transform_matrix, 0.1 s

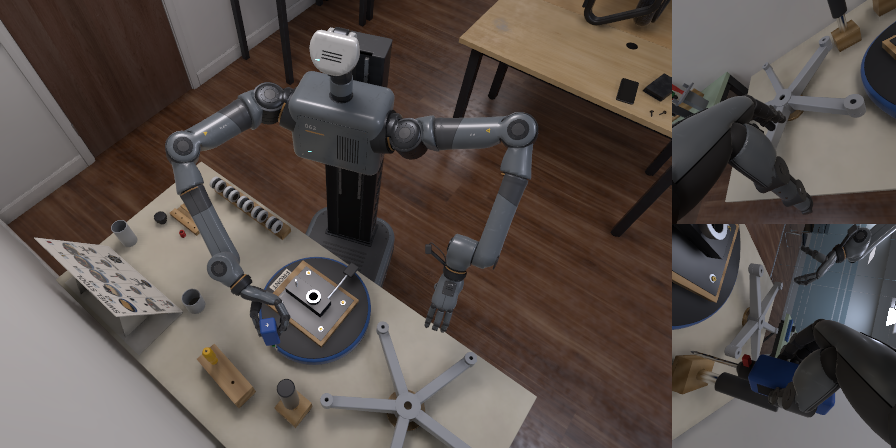R 666 4 277, 75 40 -53, -46 89 1, 35, tips 15 20 123, 26 71 124, 6 72 124, -15 72 121. L 420 427 201, -1 0 -100, -100 0 1, 96, tips 17 13 122, 29 -106 123, 6 -107 125, -18 -107 121. Base. Camera 1021 329 1516, -50 -18 -84, -33 94 -1
right matrix: -0.477 -0.462 0.748 0.666 -0.239 0.887 0.395 0.004 -0.846 0.010 -0.534 0.277; gripper: 0.035; thumb: 0.015 0.020 0.123; index: 0.026 0.071 0.124; middle: 0.006 0.072 0.124; ring: -0.015 0.072 0.121
left matrix: -0.001 -1.000 -0.006 0.420 -1.000 0.001 0.002 0.427 -0.002 0.006 -1.000 0.201; gripper: 0.096; thumb: 0.017 0.013 0.122; index: 0.029 -0.106 0.123; middle: 0.006 -0.107 0.125; ring: -0.018 -0.107 0.121
base: 0.000 0.000 0.000

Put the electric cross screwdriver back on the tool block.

right matrix: -0.510 -0.309 0.802 0.689 -0.157 0.951 0.266 -0.012 -0.845 0.010 -0.534 0.279; gripper: 0.020; thumb: 0.022 0.071 0.098; index: 0.024 0.042 0.113; middle: 0.006 0.056 0.119; ring: -0.015 0.066 0.120
